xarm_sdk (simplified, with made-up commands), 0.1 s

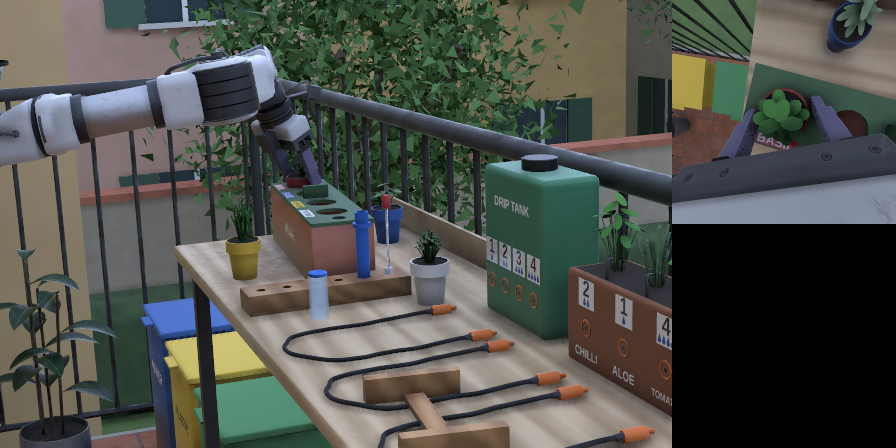R 786 321 122, 36 17 -92, 42 -91 0, 66. Base. Camera 341 -1628 467, 24 95 -21, 96 -26 -5
arm.set_servo_cartesian([785.7, 320.8, 121.8, -179.8, -23.6, 25.0])
arm.set_gripper_position(507)
base.move(0.0, 0.0, 0.0)

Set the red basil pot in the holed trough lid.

arm.set_servo_cartesian([784.6, 319.9, 123.8, -179.8, -23.6, 25.0])
arm.set_gripper_position(546)
